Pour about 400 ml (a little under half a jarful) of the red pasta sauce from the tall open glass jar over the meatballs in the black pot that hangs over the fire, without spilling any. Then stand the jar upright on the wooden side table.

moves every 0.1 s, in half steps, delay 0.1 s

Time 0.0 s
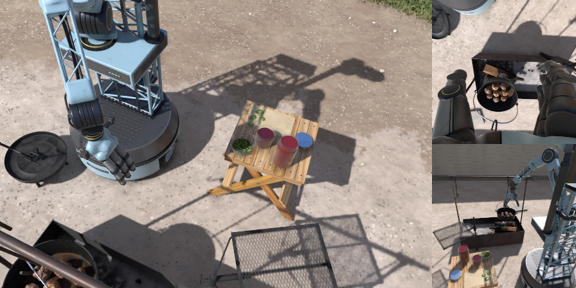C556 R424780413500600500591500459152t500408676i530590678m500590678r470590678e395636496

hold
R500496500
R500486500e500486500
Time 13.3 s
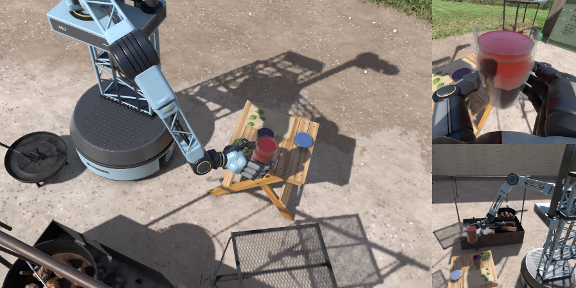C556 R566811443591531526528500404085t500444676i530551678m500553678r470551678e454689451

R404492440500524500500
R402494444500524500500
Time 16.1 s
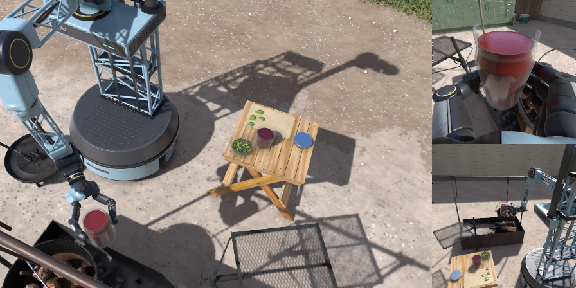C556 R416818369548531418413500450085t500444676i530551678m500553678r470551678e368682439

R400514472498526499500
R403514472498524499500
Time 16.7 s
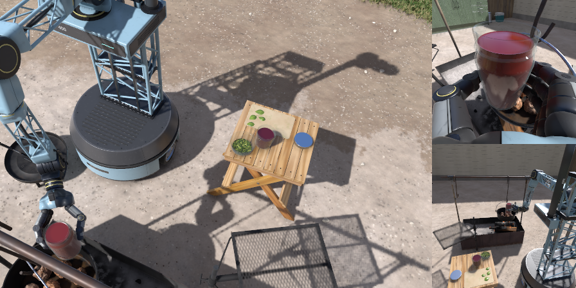C556 R388823360527531409404500472085t500444676i530551678m500553678r470551678e358688441

R484498495
hold
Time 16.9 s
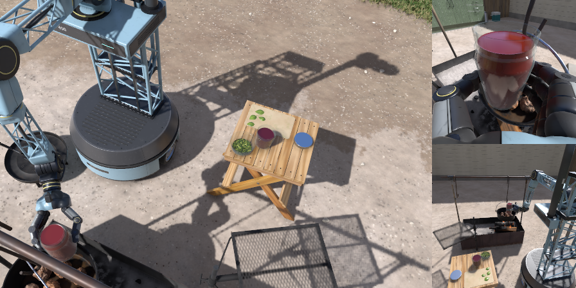C556 R385824359524531408403500475085t500444676i530551678m500553678r470551678e356689441

hold
hold
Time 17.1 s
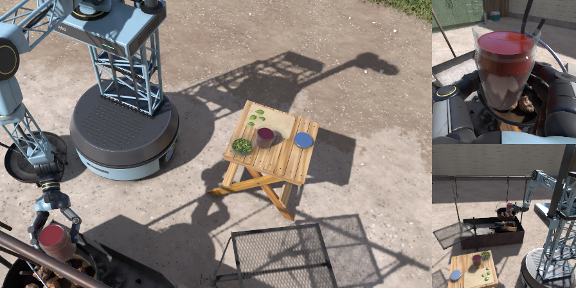C556 R384824358524531408403500475085t500444676i530551678m500553678r470551678e356689441

hold
hold
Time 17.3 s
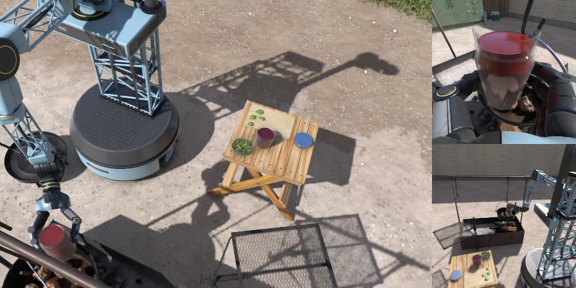C556 R385824358524531408403500475085t500444676i530551678m500553678r470551678e356689441

R500492503
hold
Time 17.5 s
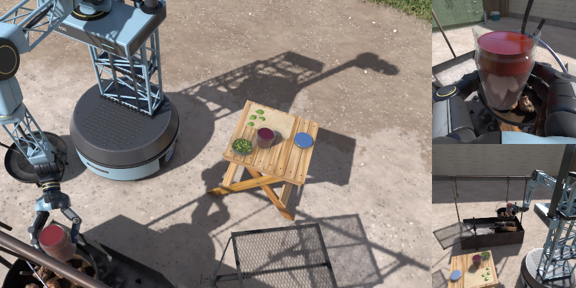C556 R385824359524531408403500475085t500444676i530551678m500553678r470551678e356689441

hold
R500494503
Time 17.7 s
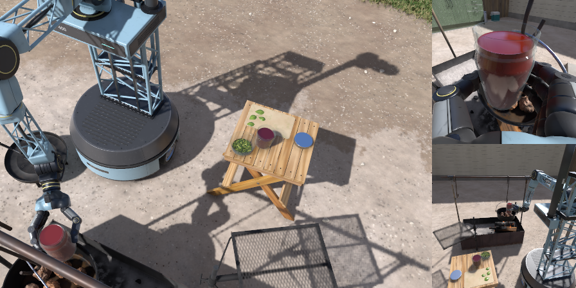C556 R385824359524531408403500475085t500444676i530551678m500553678r470551678e356689441

hold
hold
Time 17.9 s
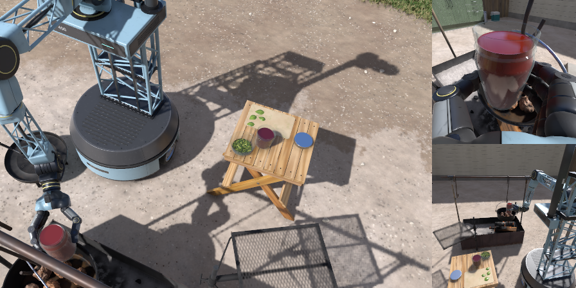C556 R385824359524531408403500475085t500444676i530551678m500553678r470551678e356689441

R499490507506500499500
R500486513514500498500
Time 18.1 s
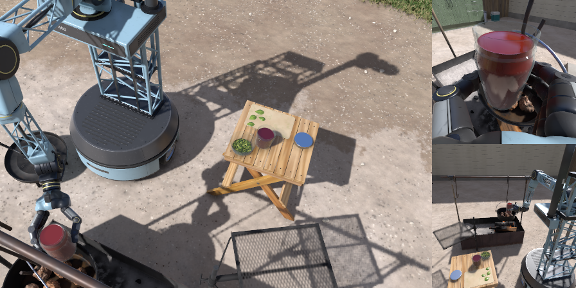C556 R385824359524532408403500475085t500444676i530551678m500553678r470551678e356689441

R501480518525500497500
R501478524534500496500
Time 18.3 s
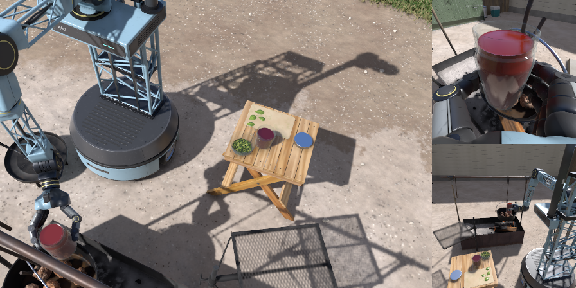C556 R385823360524538411403503475085t500444676i530551678m500553678r470551678e357685442

R502476527537500496500
R502478527538500497500
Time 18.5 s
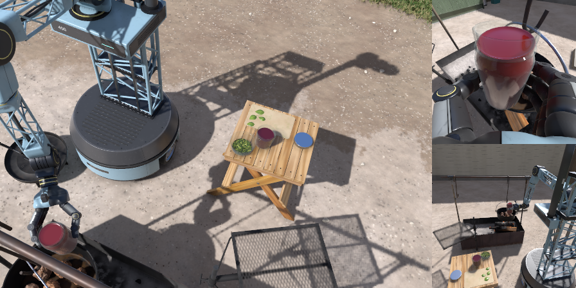C556 R385822363525549416403508476085t500444676i530551678m500553678r470551678e357677443

R501480521538500497500
R502482520539500495500
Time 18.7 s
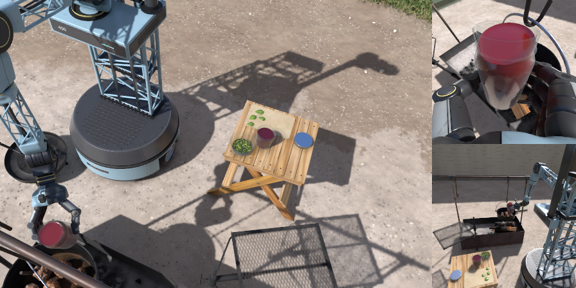C556 R385820366525560424403512477085t500444676i530551678m500553678r470551678e358669445

R501484518538500494500
R502488517537500496500
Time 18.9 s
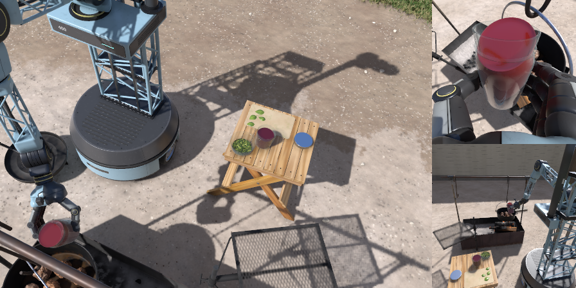C556 R386820368527571435404518480085t500444676i530551678m500553678r470551678e356661449

R500490513532498497500e449486526
R500492510528498497500e433502527
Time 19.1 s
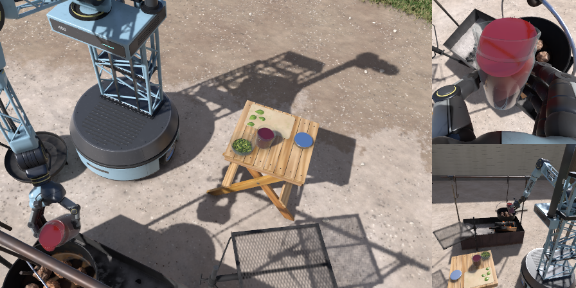C556 R386820370527577443404520482085t500444676i530552678m500553678r470551678e355659450

R498492509525500497500e429516526
R499492507522500497500
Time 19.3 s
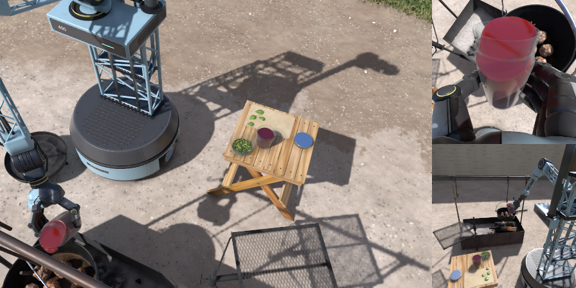C556 R386820371528582451404523484085t500444676i530552678m500553678r470551678e348659453

R501494506518500496500
R498494503515500497500
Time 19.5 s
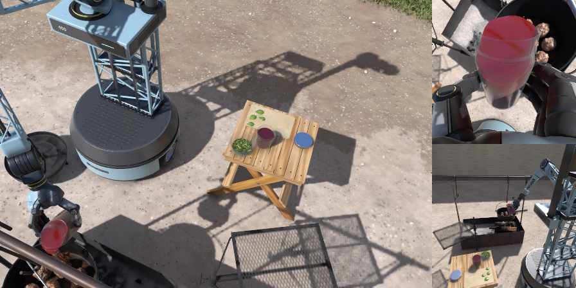C556 R386820371528586457404524486085t500444676i530552678m500553678r470551678e342661455

R500494503514498498500
R500494503512498497500
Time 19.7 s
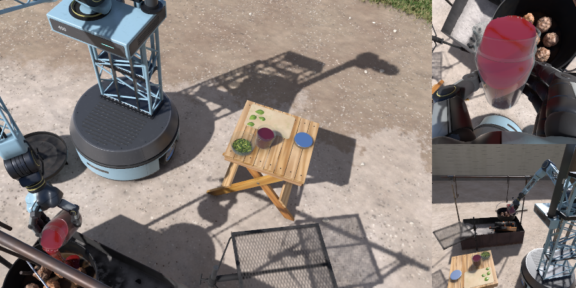C556 R386820371529589464404526487085t500444676i530552678m500553678r470551678e334665457

R500496503512500497500
R499496502512500497500
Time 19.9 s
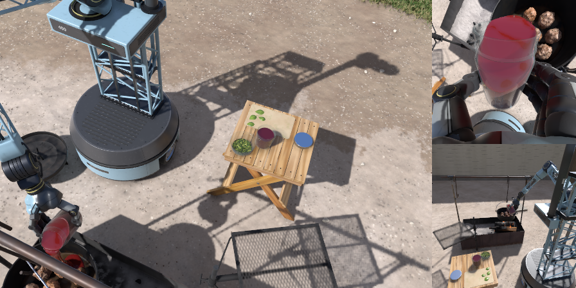C556 R386820372529590468404527489085t500444676i530552678m500553678r470551678e331668458

R502496501514500498500
R500496500512500497500
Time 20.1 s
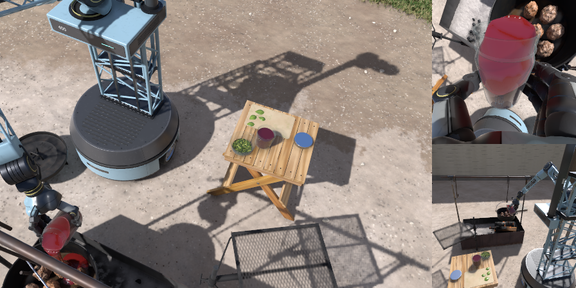C556 R386821372530591471405528490085t500444676i530552678m500553678r470551678e329670459

R499496502512500497500
R497496500511500499500
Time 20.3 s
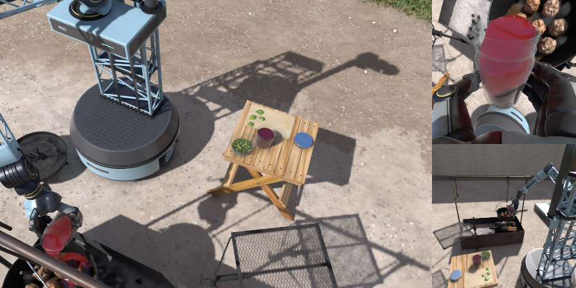C556 R386821372530592476405529491085t500444676i530552678m500553678r470551678e328673459

R500496500511500499500
R502498501511500499500
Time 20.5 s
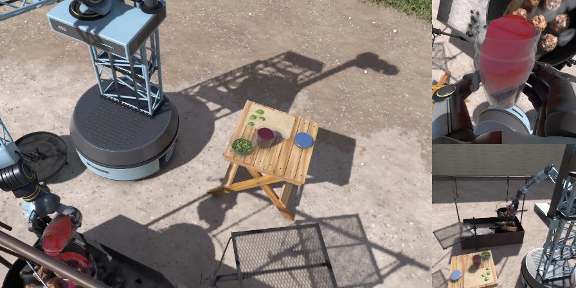C556 R386821372531593480405530492085t500444676i530552678m500553678r470551678e326675459

R500496500511500499500
R500496500510500497500
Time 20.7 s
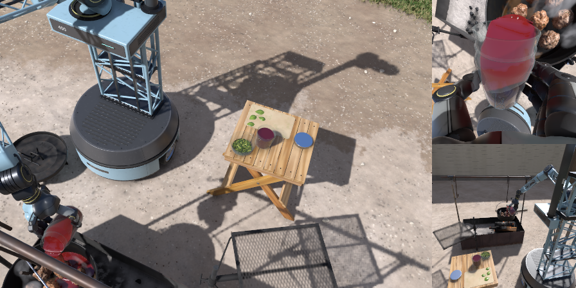C556 R386822372531594484405530494085t500444676i530552678m500553678r470551678e326677458

R500496500510500497500
R499496502508500499500
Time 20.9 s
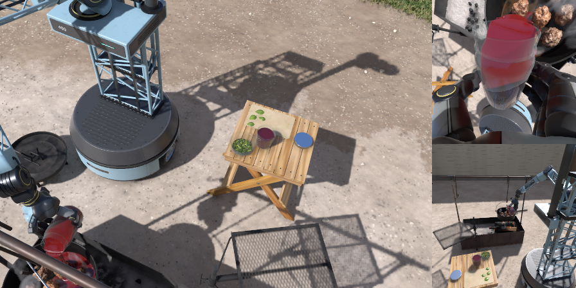C556 R386822372532594488405531495085t500444676i530552678m500553678r470551678e326680458

R500496500508500499500
R500498500510500500500
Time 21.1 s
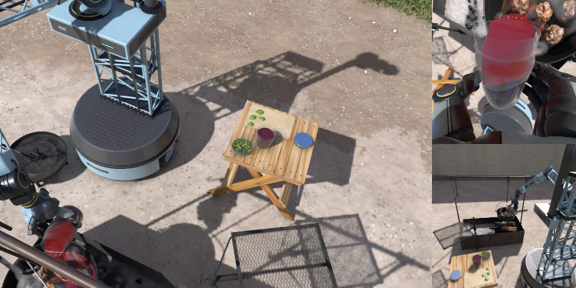C556 R386823372532594492405532496085t500444676i530552678m500553678r470551678e326682457

R497498498508500499500
R500496497508500499500
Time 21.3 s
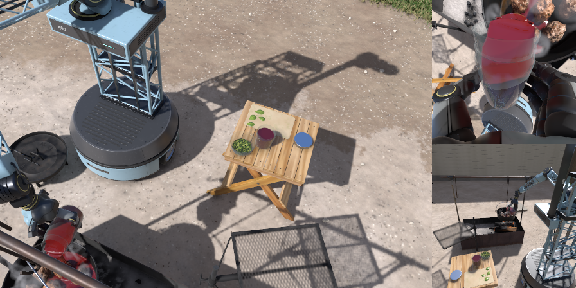C556 R386823372532595495405532497085t500444676i530552678m500553678r470551678e326683457

R498496499508500499500
R500496500506500499500
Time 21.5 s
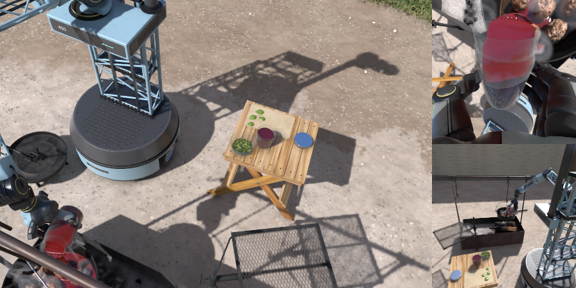C556 R386823372532595497405532498085t500444676i530552678m500553678r470551678e327685456

R498496499506500499500
R498496499506500499500
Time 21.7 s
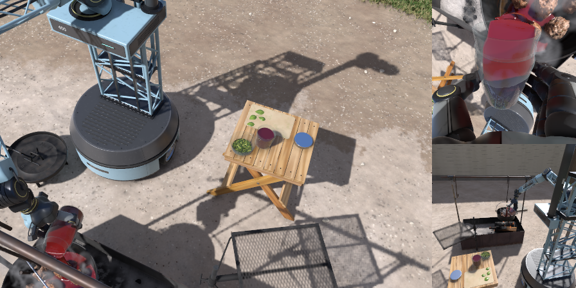C556 R386824372533595499405533499085t500444676i530552678m500553678r470551678e327686455

hold
R500496500503500500500
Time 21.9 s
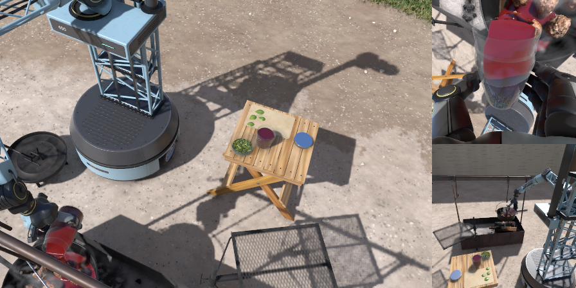C556 R386824371533594501406533500085t500444676i530552678m500553678r470551678e328688455

hold
hold
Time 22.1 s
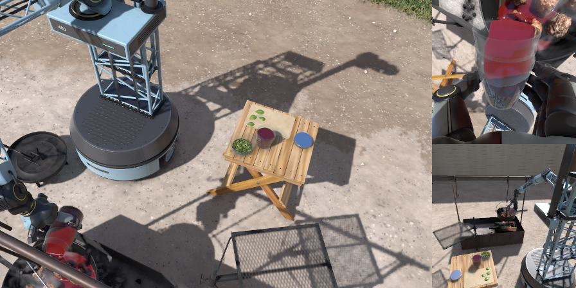C556 R386824371533594502406533500085t500444676i530552678m500553678r470551678e328688455

hold
hold
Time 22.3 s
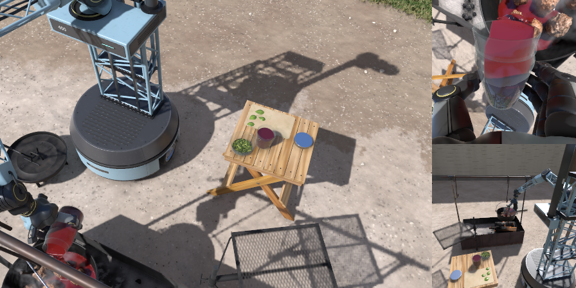C556 R386824371533594502406533500085t500444676i530552678m500553678r470551678e328688455

hold
hold
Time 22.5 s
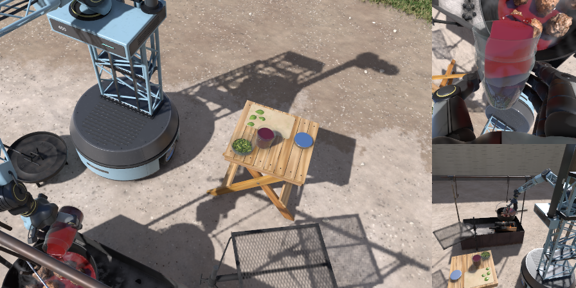C556 R386824371533594502406533500085t500444676i530552678m500553678r470551678e328688455

hold
R499492502497500500500
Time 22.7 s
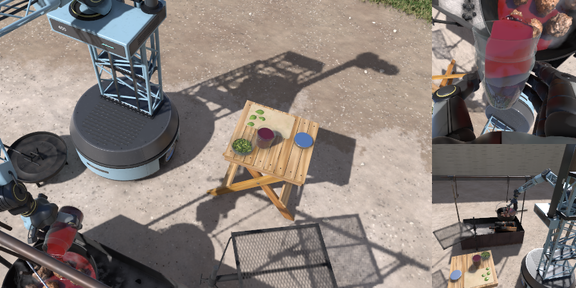C556 R386824371533594502406533500085t500444676i530552678m500553678r470551678e328688455

R498488503492500501500
R499484504483500502500
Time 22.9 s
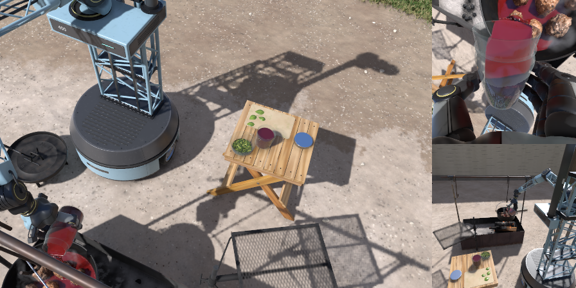C556 R386824371533595501405533500085t500444676i530552678m500553678r470551678e328688455

R499482504472500503500
R498480506465500503500
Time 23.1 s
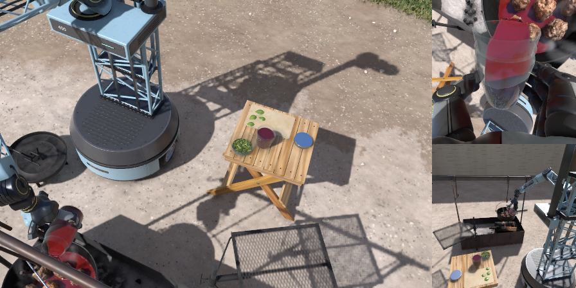C556 R386823372532595494405532497085t500444676i530552678m500553678r470551678e327685456

R498478506462500503500
R499480504462500503500
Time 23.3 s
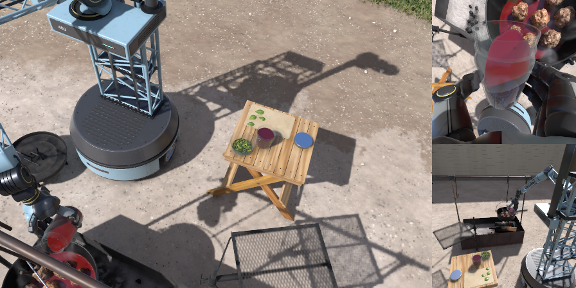C556 R386822372531593481405530493085t500444676i530552678m500553678r470551678e326679458

R502486501463500504500
R501490498466500504500
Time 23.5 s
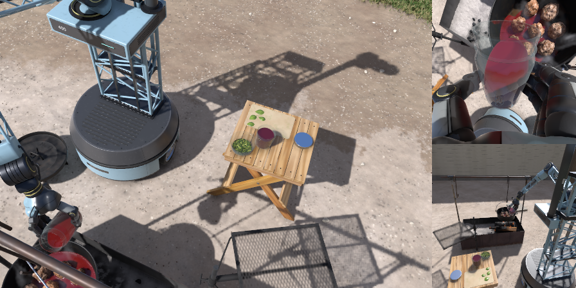C556 R386820372529589465404527488085t500444676i530552678m500553678r470551678e331668458

R501490496466500504500e611438462
R499490494463500504500e618456460
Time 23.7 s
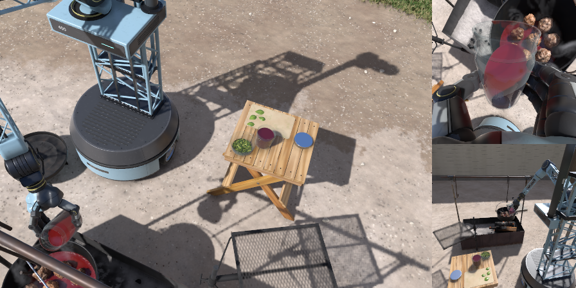C556 R386820371529586457404525485085t500444676i530551678m500553678r470551678e336664457

R495492491462500506500
R494494488462500506500
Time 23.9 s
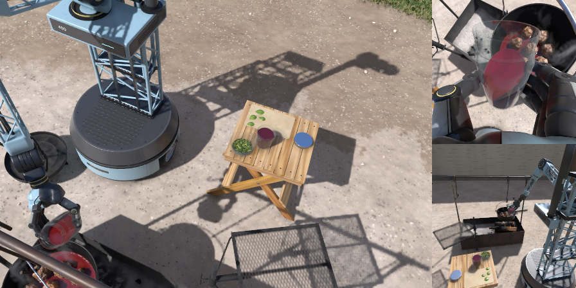C556 R386820370528579446404522482085t500444676i530551678m500553678r470551678e348660453

R494498485462502506500
R495502483462502506500
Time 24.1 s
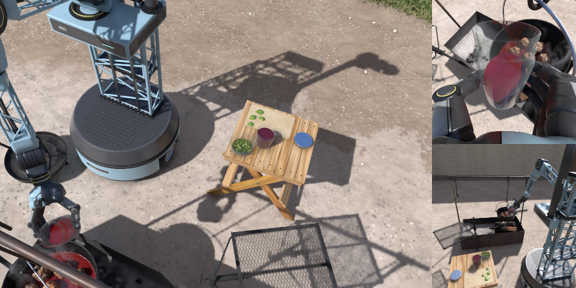C556 R386819368527572436404518479085t500444676i530551678m500553678r470551678e356660449

R496506482461502505500
R496508482461502505500e500568477
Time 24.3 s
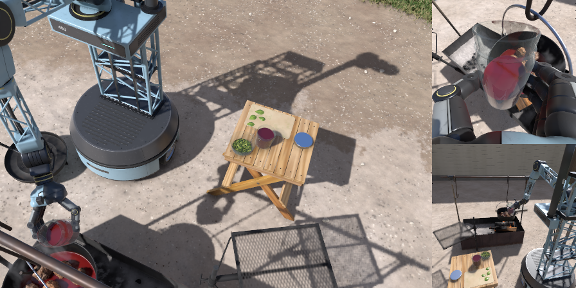C556 R386820366526563426404513477085t500444676i530551678m500553678r470551678e361663446

R495512481461502505500e481576482
R496512476461500505500e480584484
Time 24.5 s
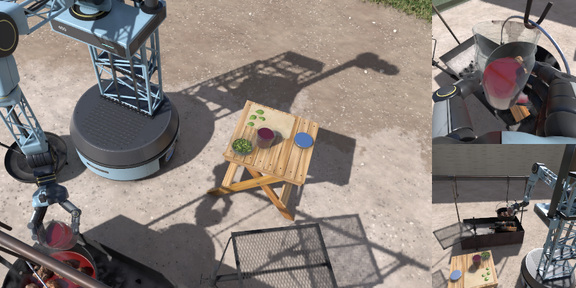C556 R385821364525552418403509476085t500444676i530551678m500553678r470551678e362670444

R496512479465500506500e485580486
R498510483472500503500e494570488
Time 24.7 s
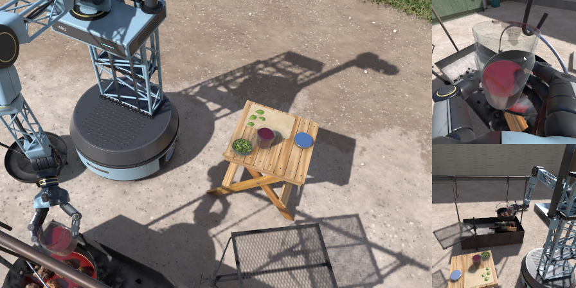C556 R385822361525541412403504475085t500444676i530551678m500553678r470551678e359679442

R497504490482500501500e495546493
R498502496
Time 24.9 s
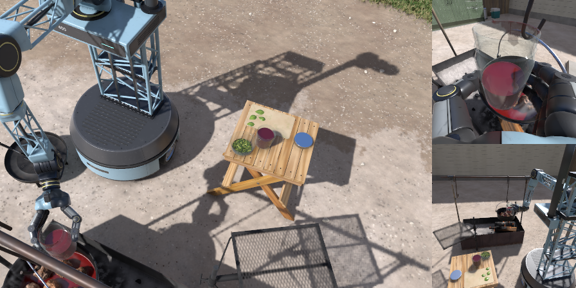C556 R385824359524533409403501475085t500444676i530551678m500553678r470551678e359686441

R498496499497502500500
hold
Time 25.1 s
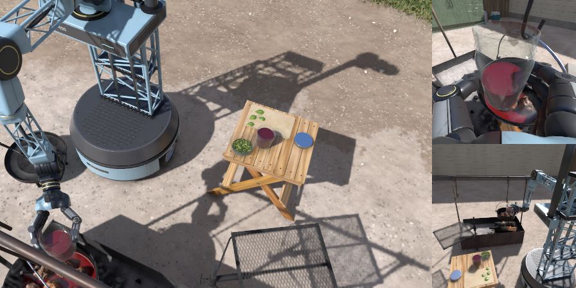C556 R385824359524531408403500475085t500444676i530551678m500553678r470551678e358688441

hold
hold
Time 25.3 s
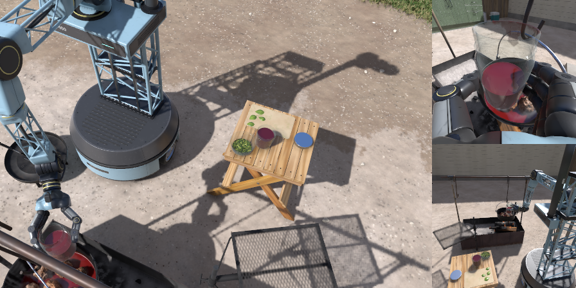C556 R385824359523531408403500475085t500444676i530551678m500553678r470551678e359689441

hold
hold
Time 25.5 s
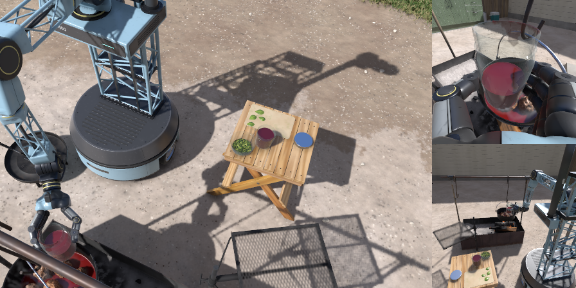C556 R385824359523531408403500475085t500444676i530551678m500553678r470551678e359689441

hold
hold
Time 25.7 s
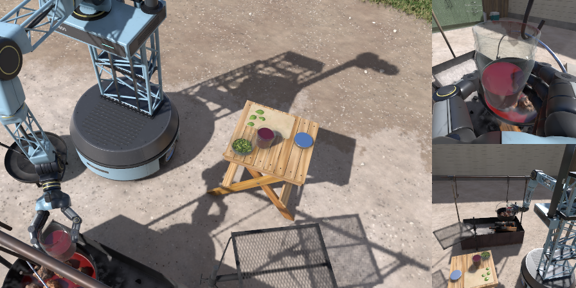C556 R385824359523531408403500475085t500444676i530551678m500553678r470551678e359689441

hold
hold
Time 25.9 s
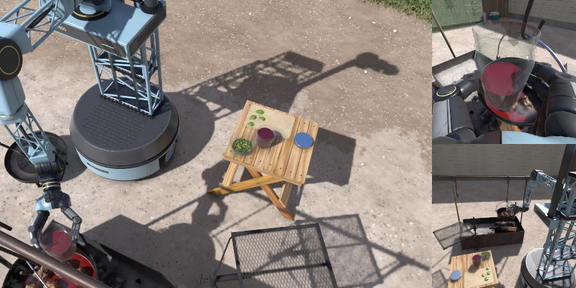C556 R385824359523531408403500475085t500444676i530551678m500553678r470551678e359689441

hold
hold
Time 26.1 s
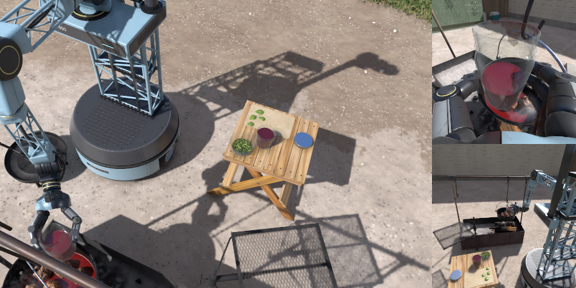C556 R385824359523531408403500475085t500444676i530551678m500553678r470551678e359689441

hold
hold
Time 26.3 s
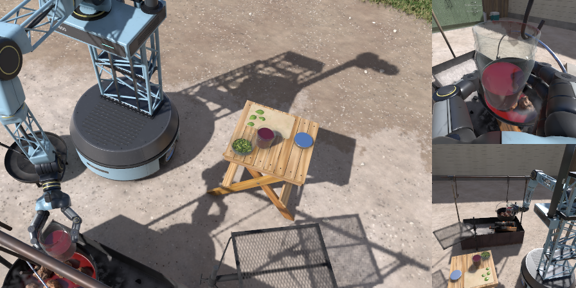C556 R385824359523531408403500475085t500444676i530551678m500553678r470551678e359689441

hold
hold
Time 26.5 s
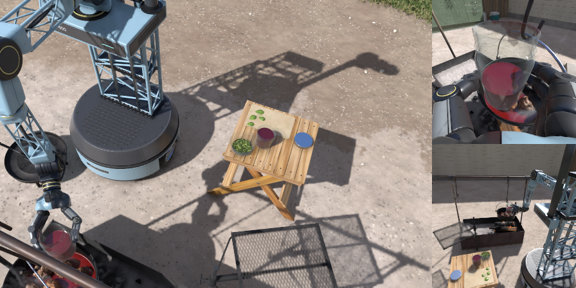C556 R385824359523531408403500475085t500444676i530551678m500553678r470551678e359689441

hold
hold
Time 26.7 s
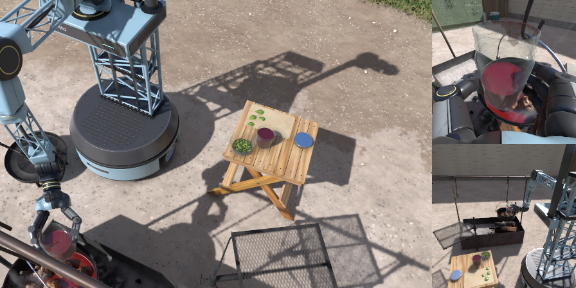C556 R385824359523531408403500475085t500444676i530551678m500553678r470551678e359689441

hold
hold
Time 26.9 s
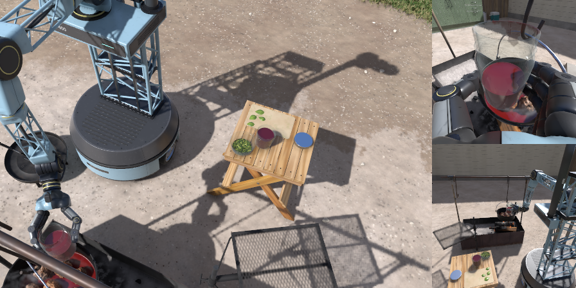C556 R385824359523531408403500475085t500444676i530551678m500553678r470551678e359689441

R513494505500496500500
R530490511500492500500
